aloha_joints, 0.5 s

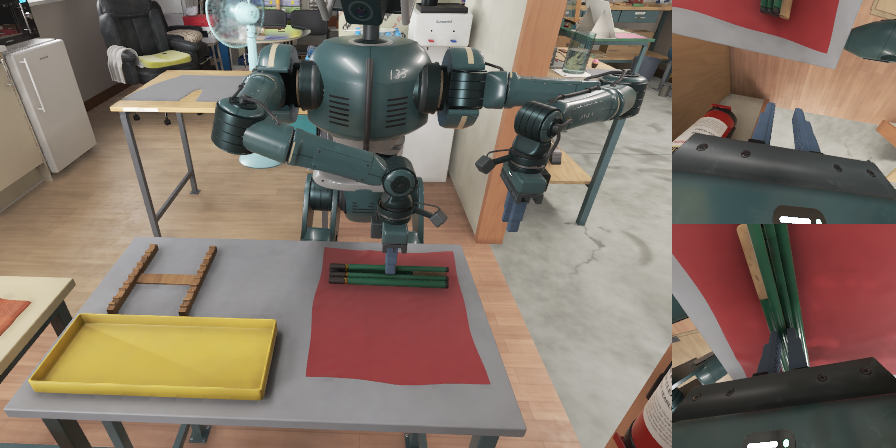R joints 93 3 -107 98 -89 73 3, 361 61 38, 0 0 -100, 100 1 0, 11. L joints 103 78 -100 133 94 -91 -36, 321 298 135, -1 0 -100, -100 0 1, 26. Torso joints 349. Base. Camera 1064 -5 595, -84 -6 -55, -7 100 0
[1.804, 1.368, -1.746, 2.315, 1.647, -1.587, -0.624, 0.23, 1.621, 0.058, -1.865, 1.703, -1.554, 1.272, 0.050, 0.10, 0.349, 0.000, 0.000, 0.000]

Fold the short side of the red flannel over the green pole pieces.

[1.804, 1.368, -1.746, 2.315, 1.647, -1.587, -0.624, 0.23, 1.614, 0.057, -1.871, 1.699, -1.561, 1.266, 0.050, 0.24, 0.349, 0.000, 0.000, 0.000]
